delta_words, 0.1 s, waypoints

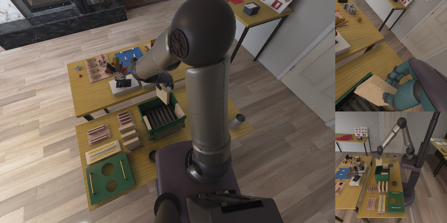R -25 608 474, 0 100 -1, 75 0 66, 14, tips 16 31 124, 24 60 125, 7 60 125, -10 43 56, -22 42 51. Base. Camera 981, 0 88 47, 100 0 0

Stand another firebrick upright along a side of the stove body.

R right 44 down 92 away 14 cw 17 close 13t502520493i498490496m498490496r501499500l501500500 B500500500
